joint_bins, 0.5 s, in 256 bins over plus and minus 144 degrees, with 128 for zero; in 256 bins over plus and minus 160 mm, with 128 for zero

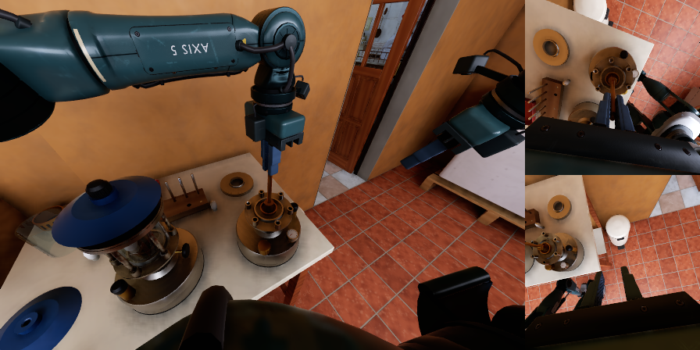R joints 109 100 -71 130 -75 96 18, 317 -378 291, 42 12 -90, 26 -97 -1, 31. L joints 115 -3 -91 78 -65 92 13, 391 -103 267, 0 0 -100, -93 -36 0, 9. Torso joints 350. Base. Camera 112 -20 488, 75 -18 -64, -23 -97 0

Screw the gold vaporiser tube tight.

128 128 128 128 128 128 128 71 124 128 132 128 124 131 78 1 128 128 128 128
